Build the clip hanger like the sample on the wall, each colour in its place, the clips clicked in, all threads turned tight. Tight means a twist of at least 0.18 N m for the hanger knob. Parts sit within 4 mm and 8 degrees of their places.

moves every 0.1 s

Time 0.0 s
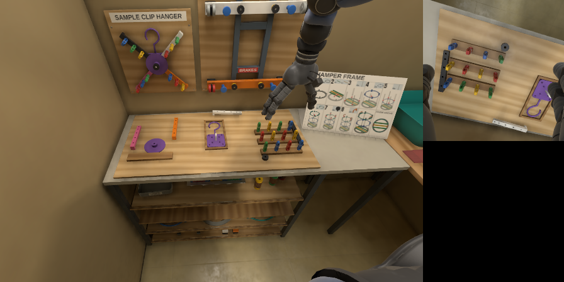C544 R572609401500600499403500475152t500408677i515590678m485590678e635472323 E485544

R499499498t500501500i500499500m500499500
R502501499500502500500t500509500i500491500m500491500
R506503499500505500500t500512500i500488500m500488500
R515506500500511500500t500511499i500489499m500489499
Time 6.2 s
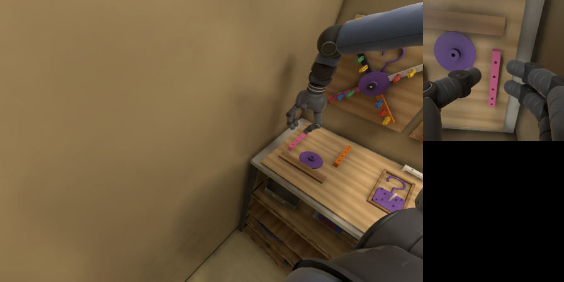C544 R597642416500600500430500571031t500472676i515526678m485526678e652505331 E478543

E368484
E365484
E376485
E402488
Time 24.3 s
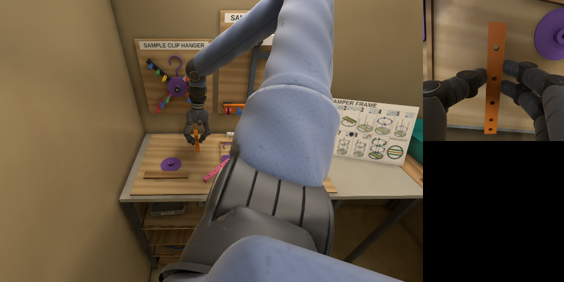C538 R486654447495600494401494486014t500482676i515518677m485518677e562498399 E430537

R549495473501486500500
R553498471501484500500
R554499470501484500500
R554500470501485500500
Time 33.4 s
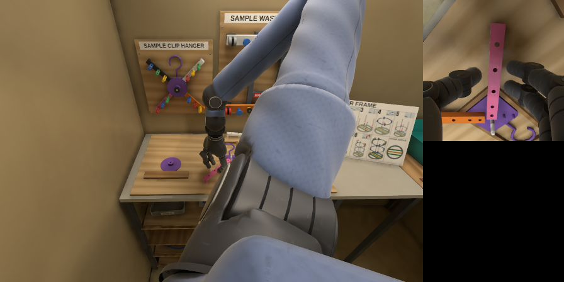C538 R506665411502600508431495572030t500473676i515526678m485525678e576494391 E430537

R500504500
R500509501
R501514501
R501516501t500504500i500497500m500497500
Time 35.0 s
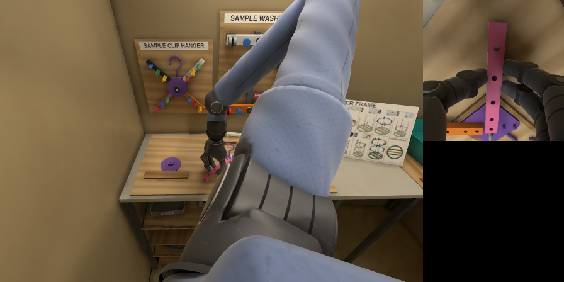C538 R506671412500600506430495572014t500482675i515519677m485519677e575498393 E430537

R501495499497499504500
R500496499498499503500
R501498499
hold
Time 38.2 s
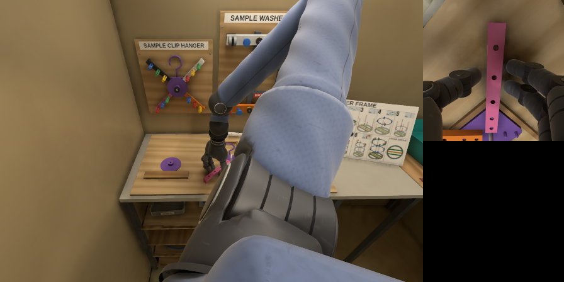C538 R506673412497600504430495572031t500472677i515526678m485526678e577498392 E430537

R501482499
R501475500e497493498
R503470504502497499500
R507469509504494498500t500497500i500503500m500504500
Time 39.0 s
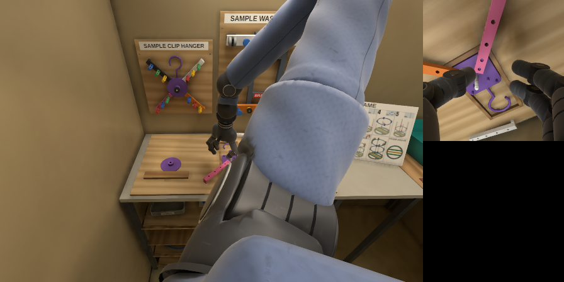C538 R516654427497598522412487546047t500464677i515534678m485534678e580481380 E430537

R532499541518472499500
R533500542518472500500
R533500542518472502500
R534500542518471504500
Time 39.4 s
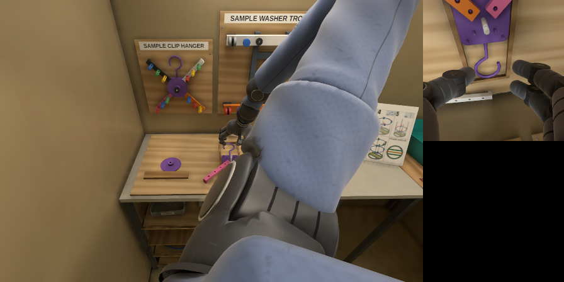C538 R527654443485591540402481508047t500464677i515534678m485534678e589479372 E430537

R535501543518470506500
R536501545518469508500
R535504545517470509500
R533507544515472510500
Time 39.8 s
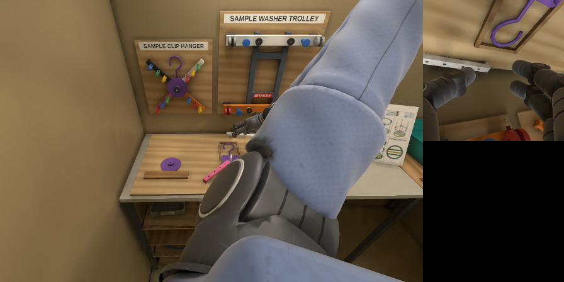C538 R540654463457577548412475460048t500464677i515534678m485535678e601489369 E430537

R527511542513475509500
R521515537510480507500
R514517528507487505500
R508517520504493503500
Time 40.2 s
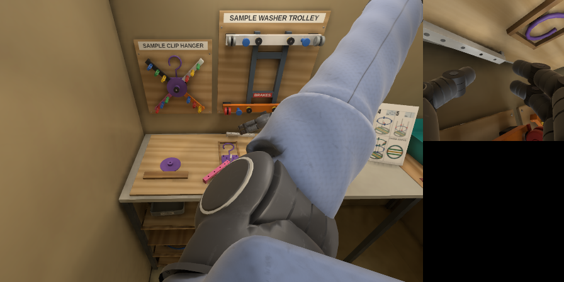C538 R549661480434564540433474431048t500464677i515534678m485535678e604509377 E430537

R503514513502497502500
R501510507
R501506503
hold
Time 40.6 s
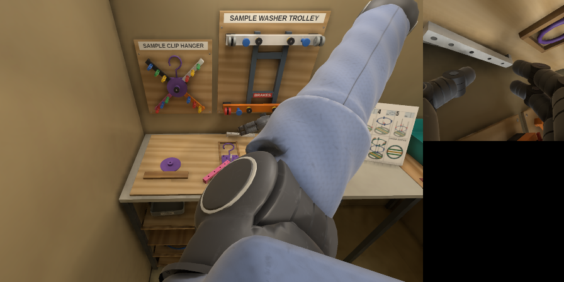C538 R550665484433563540434474429048t500464677i515534678m485535678e604516381 E430537

hold
R500504501
R497508505
R494512508
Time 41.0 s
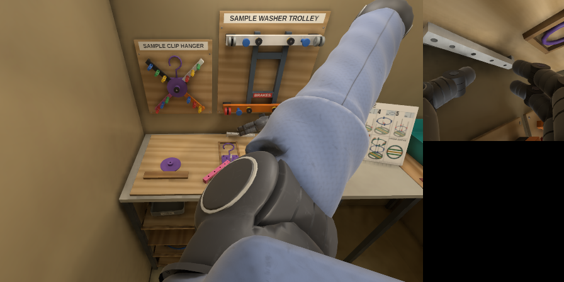C538 R549666486433563540434474429048t500464677i515534678m485535678e603518383 E430537

R493515508
R493514506
R493512502
R496509500
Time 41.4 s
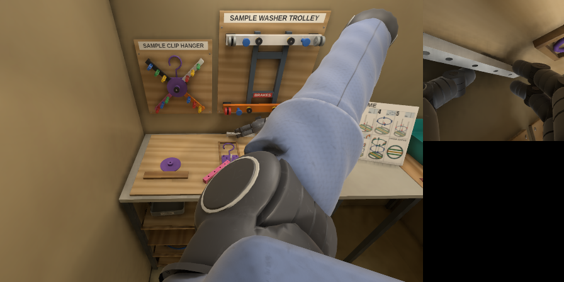C538 R545673489433562540434474429048t500464677i515534678m485535678e601524386 E430537

R498506499t500501500i500499500m500499500
R501504494t500504499i500497499m500497499
R503502490t500504500i500496500m500496500
R505501490t500502500i500498500m500498500
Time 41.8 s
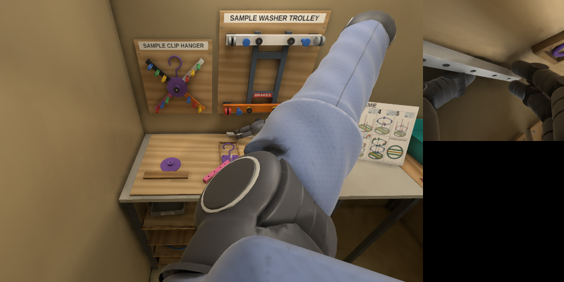C538 R545674487433562540434475429046t500463678i515531678m485532678e601525387 E430537

R506502490500500500500t500507498i500497499m500497499
R507502490t500511497i500495499m500496499
R507502489i500496499
R506502488t500512497i500496499m500496499
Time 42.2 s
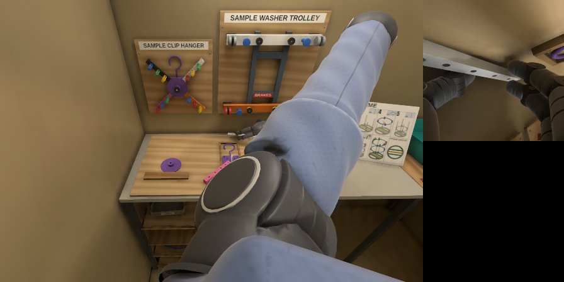C538 R546674486432561540435475428042t500463677i515528677m485529677e601525386 E430537

R506502488t500510498i500499500m500499500
R506503488t500512497i500499500m500498500
R505503488t500509497i500501500m500501500
Rt500511497i500499500m500499500
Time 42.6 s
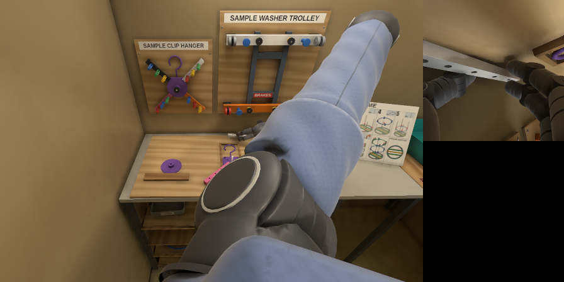C538 R547675484432561541435476428040t500464677i515527677m485527677e602524386 E430537

hold
R503502493t500511497
Ri500499499m500499499
hold
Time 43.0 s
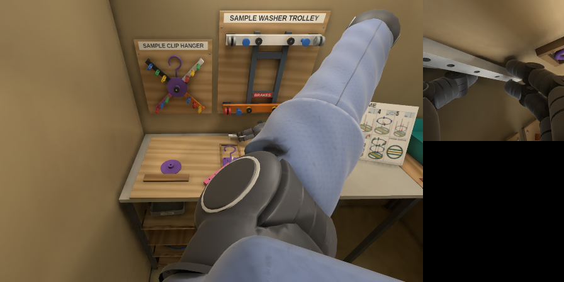C538 R548675483433562541435476428035t500467676i515525676m485526676e602524386 E430537

hold
hold
hold
hold
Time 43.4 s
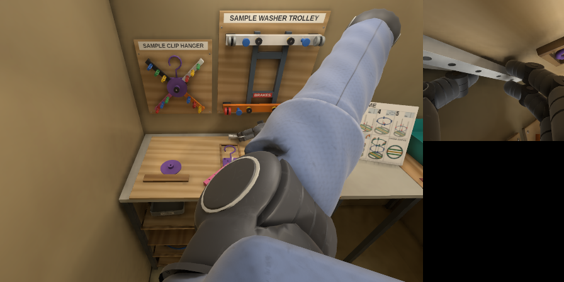C538 R548675483433562541434475429034t500468676i515525676m485525676e602524386 E430537

hold
hold
hold
hold
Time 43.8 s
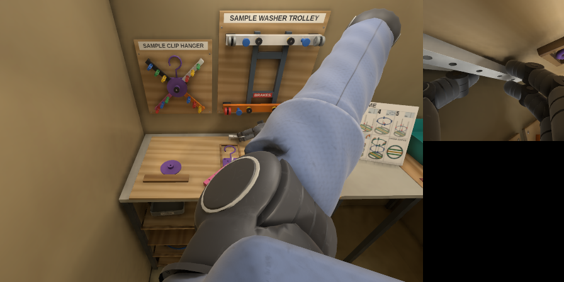C538 R548675483433562540434475429033t500469676i515525676m485525676e602524386 E430537

hold
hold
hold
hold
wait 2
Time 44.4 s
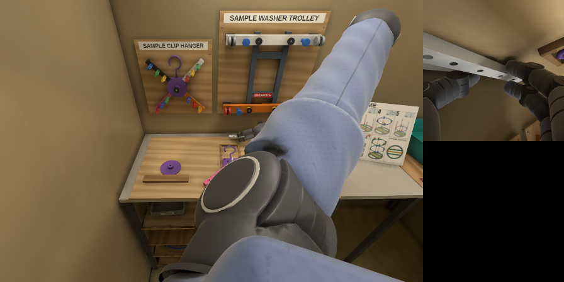C538 R548675483433562540434475429032t500470676i515525676m485525676e602523386 E430537

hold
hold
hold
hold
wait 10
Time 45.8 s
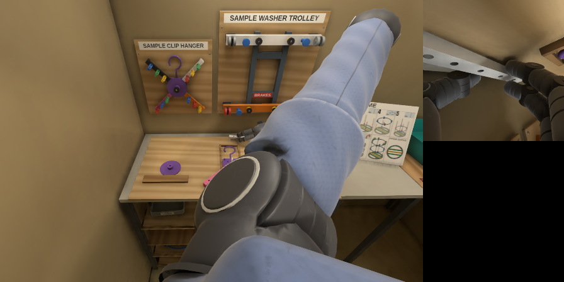C538 R548675482433562540434475429031t500472675i515525676m485525676e602524386 E430537

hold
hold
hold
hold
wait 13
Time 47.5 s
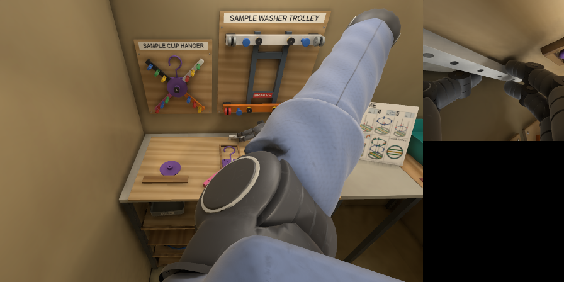C538 R548675482433562540434474429029t500473675i515525676m485525676e602524386 E430537

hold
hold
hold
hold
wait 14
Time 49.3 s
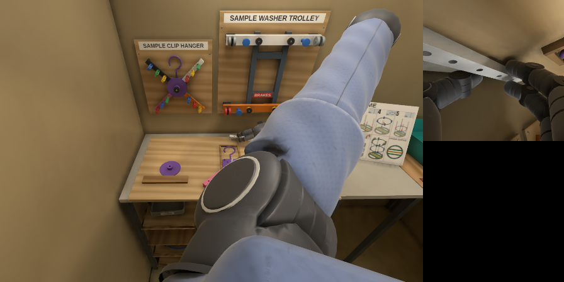C538 R548675482433562540434474429028t500474675i515525676m485525676e602524386 E430537

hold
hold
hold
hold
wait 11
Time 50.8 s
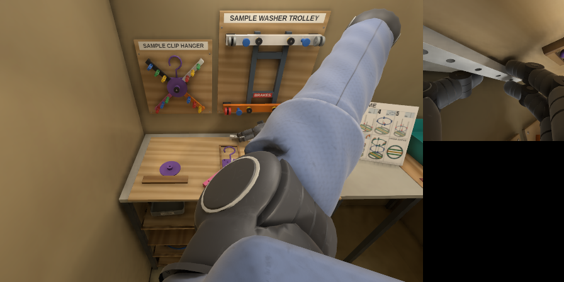C538 R548675482433562540434474429028t500475674i515525676m485525676e602524386 E430537

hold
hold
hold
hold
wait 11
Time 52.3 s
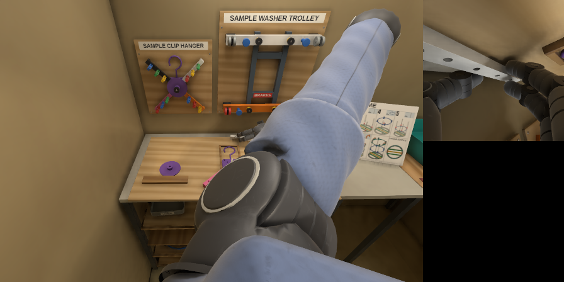C538 R548675482433562540434474429028t500475674i515525676m485525676e602524386 E430537

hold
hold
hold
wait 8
Rt500505499i500496500m500496500
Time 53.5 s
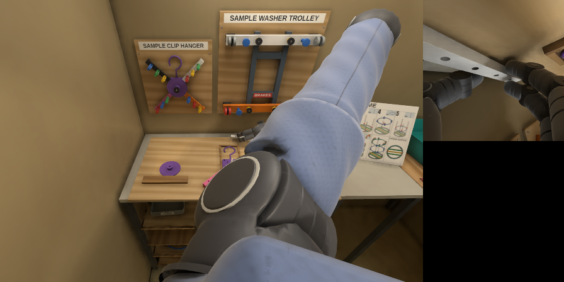C538 R548675482433562540434474429027t500475674i515525676m485525676e602524386 E430537

hold
hold
hold
hold
hold
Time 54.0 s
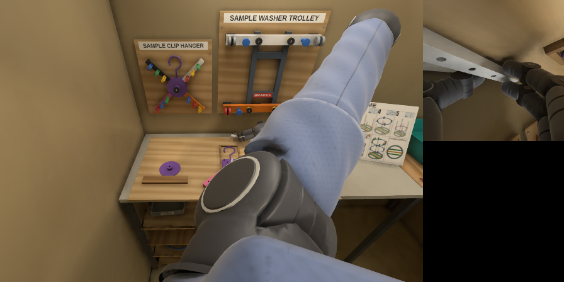C538 R548675482433562540434475429022t500477674i515521676m485522676e602524386 E430537

hold
hold
Rt500505499i500497500m500497500
Rt500501501i500499501m500499501
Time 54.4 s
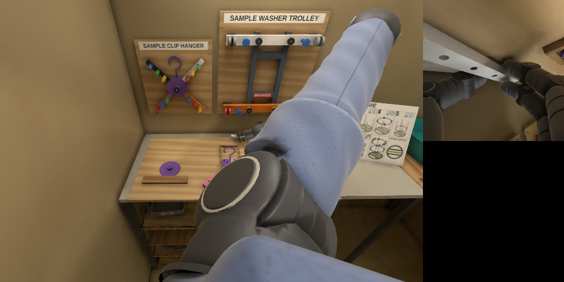C538 R548675482433562540434474429018t500480674i515521676m485520676e602524386 E430537

R501499499t500499502m500500501
R501497498t500500501i500498500m500500501
R502496498t500502500m500498500
R502496498i500497500
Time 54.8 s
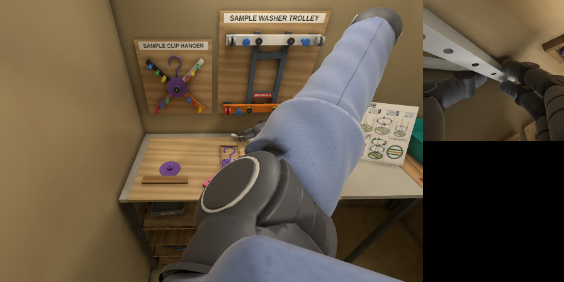C538 R548674482433562540434474429018t500479675i515520677m485520677e602523385 E430537

R501497498t500503500m500497500
Ri500497500
Rt500503499i500496499m500498500
Rt500504499i500495499m500497500
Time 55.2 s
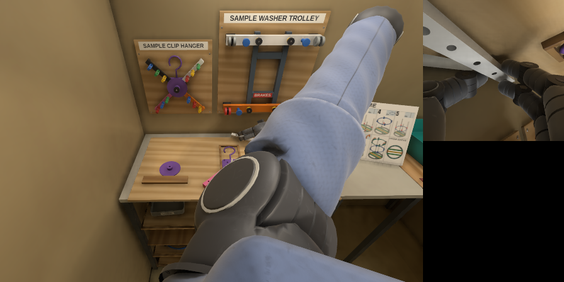C538 R548674482433562540434474429014t500481675i515519678m485517677e602522385 E430537

hold
R501499497500503500500t500504499i500494498m500498499
R502499494500506500500t500504499i500493498m500498499
R503498490500512500500
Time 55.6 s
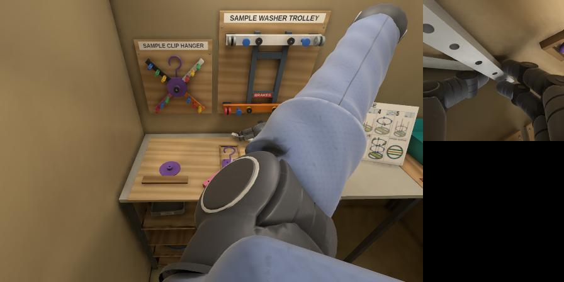C538 R548673481435562544430474433012t500482675i515519678m485514676e603521384 E430537

R503498487500518500500t500504499
R503497485499522499500t500505499i500492498m500498500
R503497484499524499500t500506498i500492497
R504498482499523500500i500491497
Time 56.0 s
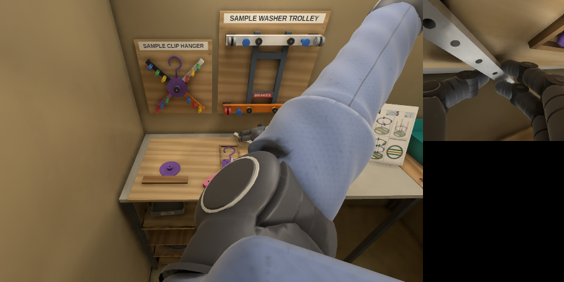C538 R549672477451563560414475456010t500483675i515519678m485513676e607515378 E430537

R504499480500521500500t500507498i500490497m500498500
R507500477500518500500
R507501474500515500500
R507501473500513500500
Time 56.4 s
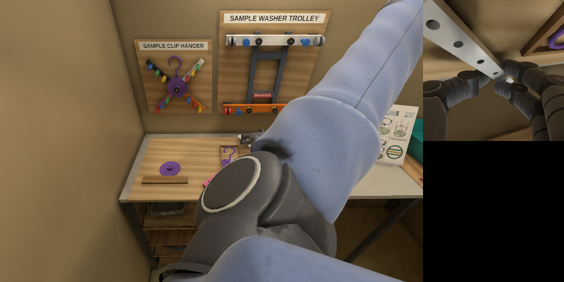C538 R552672466471563572405475484009t500484675i515520679m485511676e610513374 E430537

R506501474500511500500t500504499i500491497
R505503480500508500500t500502499i500492497m500501500
R504506488500505500500t500502500m500502501
R503506493t500501500i500493498m500503501
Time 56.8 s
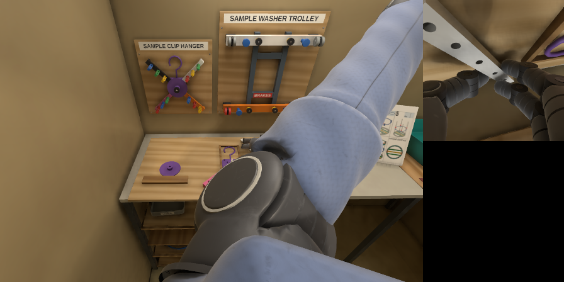C538 R554673460479563575403475495010t500483676i515519678m485512676e612513373 E430537

R501504496499501500500
R501502498i500494498
hold
Rt500502499m500501500
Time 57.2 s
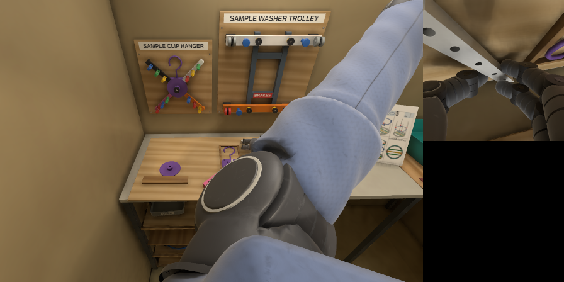C538 R554675459480564574403474496012t500482677i515519678m485514677e611514373 E430537

hold
Ri500496499
Rt500501500i500498500
R501501498t500499500i500501500
Rt500498500i500502500m500502500
R500500498t500500499i500500499m500501500
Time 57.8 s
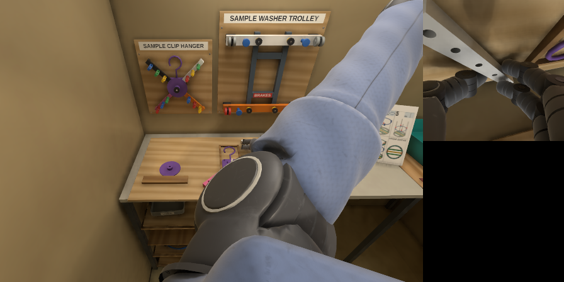C538 R554675459480564574403475496015t500480676i515520678m485516677e611514374 E430537

R500498499t500499500i500501500m500501500
R501498499t500496500i500504500m500504500
R501498498t500491500i500508500m500510500
R501498498i500506500m500510501
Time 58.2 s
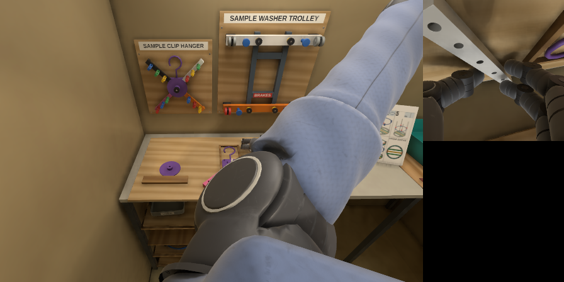C538 R554674459480564574403475496026t500474676i515525678m485522677e611513373 E430537

R501496497
R502492496
R503487495497497500500
R504483493493492499500t500501500i500499500
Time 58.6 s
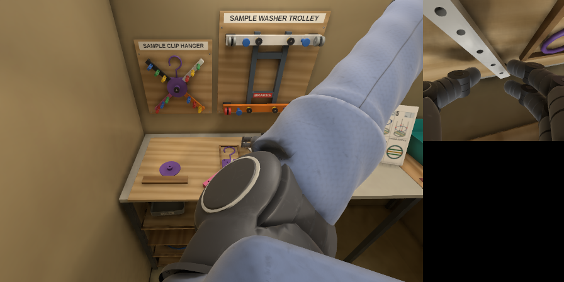C538 R555670458478566571403475493032t500471676i515527678m485526678e612509370 E430537

R504484492486486497500i500498500m500499500
R503488492479479494500t500500501i500499500m500500501
R503492493476475490500t500501500m500500501e474479512
R503494494475473485500m500501500e483497514
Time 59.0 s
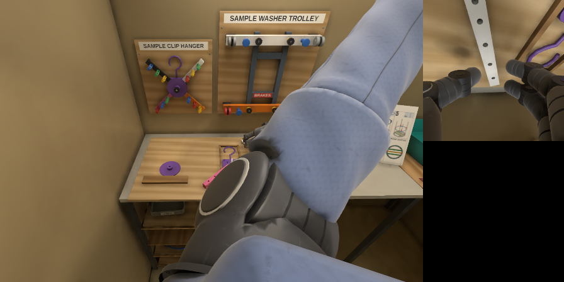C538 R556666455469586540407481470031t500472677i515525678m485526679e606493367 E430537

R502494495476470483500m500500499e489513520
R502493495480467481500e488523528
R500495495486464482500e481528536
R498497496491460486500e468519541
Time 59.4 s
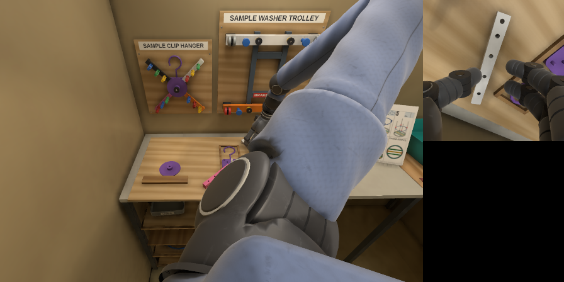C538 R556664452483598504429490431030t500473676i515526678m485526678e604495370 E430537

R499498497495457489500e457508542
R499500497498453492500
R499501497499450494500
R500501497500448495500
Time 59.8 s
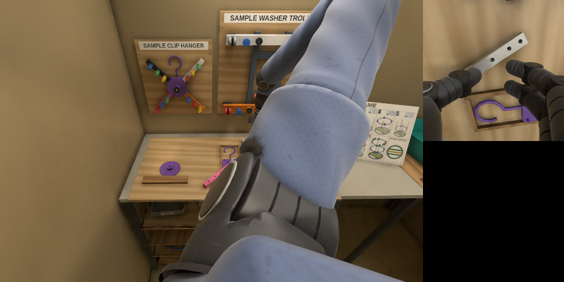C538 R556664451495600493491492401030t500473676i515525678m485526678e589491380 E430537

R501500497502447496500
R501500498503446497500
R500500497503445497500e464504522
R500500496503446497500
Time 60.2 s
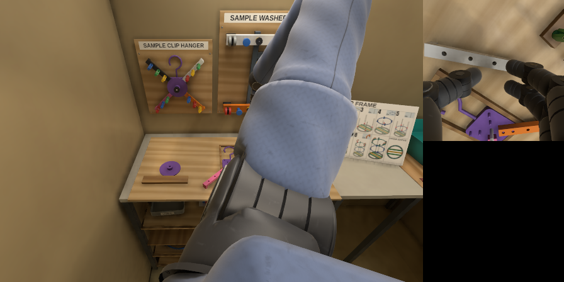C538 R557664450505600496566494425030t500473676i515525678m485526678e573484385 E430537

R500500497504448497500
R501500498504449498500
R499501502504449500500
R497503506503450501500
